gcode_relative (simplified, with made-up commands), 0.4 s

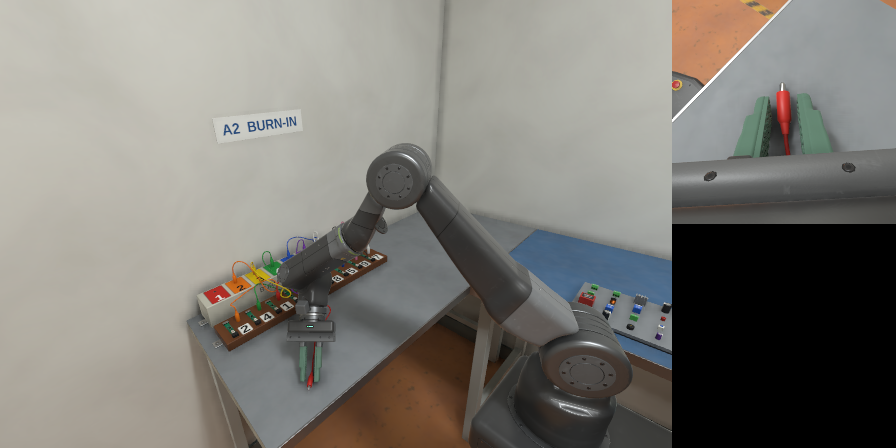R 455 317 816, -50 50 -71, 70 71 0, 21. Base. Camera 0 564 1406, 73 -57 -39, -64 -77 -7

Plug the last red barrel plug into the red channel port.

G91 G1 X-0.6 Y0.2 Z-0.5 A0.4 B-0.4 C0.0 S0.0
